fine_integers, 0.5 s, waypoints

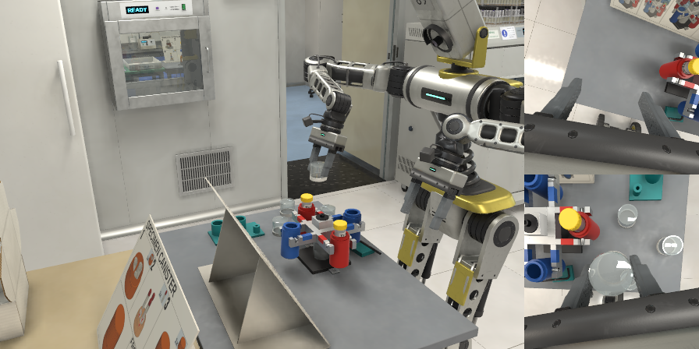R 383 -169 202, 36 7 -93, 21 -98 1, 50. L 363 262 233, 42 2 -91, 6 -100 0, 80. Base. Camera 1055 1025 722, -35 -86 -36, -92 39 -3
38258,-16903,20162,-30408,-3177,-5753,5023,36333,26225,23266,-30586,-901,-6763,8033,0,0,0

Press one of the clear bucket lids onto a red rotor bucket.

44288,2323,20975,-29499,-6384,-5543,4016,36358,26254,23231,-30596,-904,-6749,8033,1,2,0
